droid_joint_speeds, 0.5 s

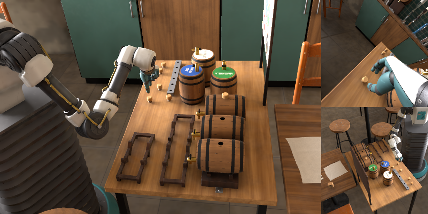R joints 15 23 114 44 -90 -25, 472 -253 86, 0 -1 -100, 76 65 0, 36, tips 15 21 125, 24 72 125, 6 73 126, -10 40 66, -22 39 59. Torso joints 318. Base. Camera -405 -1150 918, 58 55 -60, 63 -77 -10

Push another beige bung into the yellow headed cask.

[-0.02, -0.03, -0.02, -0.03, 0.02, -0.03, 0.63, 0.000, 0.000, 0.000, 0.000, 0.000, 0.000, 0.000, 0.000, 0.000, 0.000, 0.000, 0.000, 0.000, 0.000, 0.000, 0.000, 0.000, 0.000, 0.000]
